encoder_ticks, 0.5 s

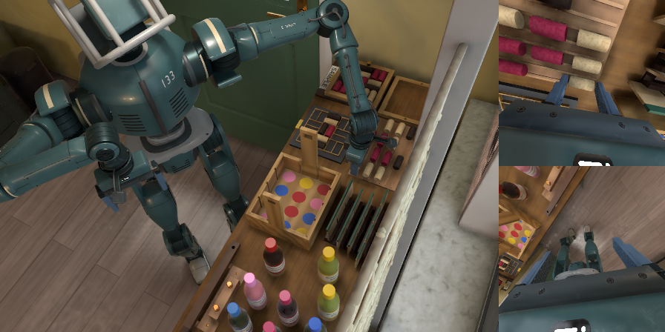R joints 116 39 -86 119 -63 97 -97, 333 -115 352, 0 0 -100, 0 -100 0, 110. L joints 92 86 -123 99 84 -61 51, 337 494 32, -2 1 -100, 60 -80 -2, 51. Torso joints 489. Base. Camera 968 6 1221, -55 13 -82, 42 90 -13
3363,2488,1066,3405,1333,3150,944,110,3093,3031,651,3179,3008,1356,2632,51,489,0,0,2048

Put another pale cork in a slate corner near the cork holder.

3363,2488,1066,3405,1333,3150,944,110,3093,3031,651,3179,3008,1356,2632,40,489,0,0,2048
